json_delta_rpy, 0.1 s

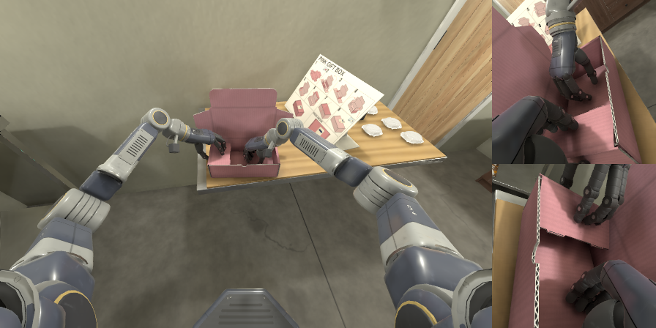R 627 -33 790, 1 0 -100, 49 87 1, 30, tips 15 23 125, 22 70 126, 4 67 125, -13 67 122, -27 69 109. L 611 133 844, 6 -15 -99, -35 92 -16, 47, tips 16 -28 125, 20 -87 128, 4 -94 126, -12 -99 121, -28 -99 105. Base. Head 0 49. Camera 110 0 1365, 66 0 -75, 0 -100 0

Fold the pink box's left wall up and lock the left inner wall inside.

{"right": {"grip": 0.37}, "left": {"position": {"x": 1.9, "y": 0.4, "z": -0.9}, "rotation": {"roll": 0.7, "pitch": 0.3, "yaw": -1.9}, "grip": 0.75, "thumb": {"thumb_x": -1.3, "thumb_y": 24.3, "thumb_z": 2.1}, "index": {"index_x": 0.7, "index_y": -8.6, "index_z": -1.9}, "middle": {"middle_x": 0.0, "middle_y": -1.6, "middle_z": -0.9}, "ring": {"ring_x": 0.0, "ring_y": 3.4, "ring_z": 0.0}, "little": {"little_x": 0.0, "little_y": 2.5, "little_z": 0.9}}}
